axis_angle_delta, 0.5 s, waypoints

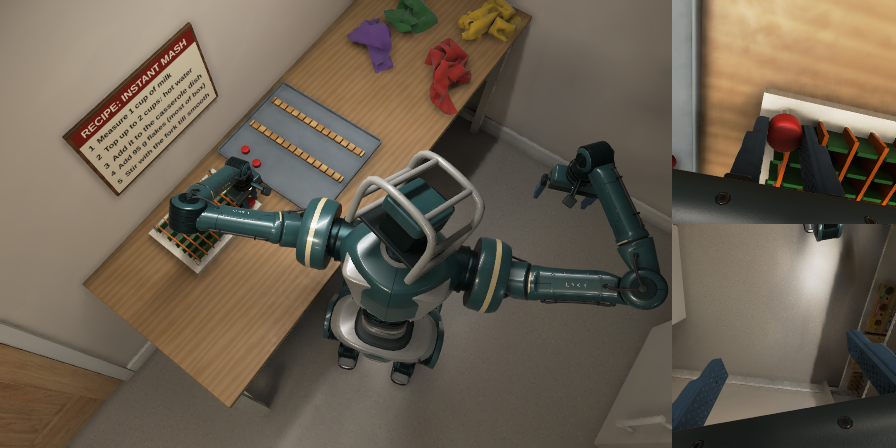R 313 -364 1160, 0 0 -100, 0 100 0, 110. L 223 523 866, 0 1 -100, -93 38 0, 28. Base. Camera -414 -3 2379, 38 14 -91, 27 -96 -3

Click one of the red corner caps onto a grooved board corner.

right position: 0.0 -0.1 0.0
left position: 0.1 -0.1 0.5; gripper: 4.0
base: 0.0 0.0 0.0
